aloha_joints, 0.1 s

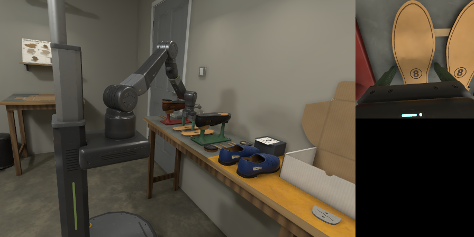R joints -25 59 73 0 48 23, 612 184 19, 0 0 -100, 4 -100 0, 102. Torso joints 500. Base. Camera -184 -858 394, 54 81 -24, 84 -54 8
[-0.434, 1.036, 1.274, -0.004, 0.831, 0.397, 0.93, 0.500, 0.000, 0.000, 0.000]

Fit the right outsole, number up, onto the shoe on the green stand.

[-0.432, 1.033, 1.279, 0.000, 0.824, 0.394, 0.89, 0.500, 0.000, 0.000, 0.000]
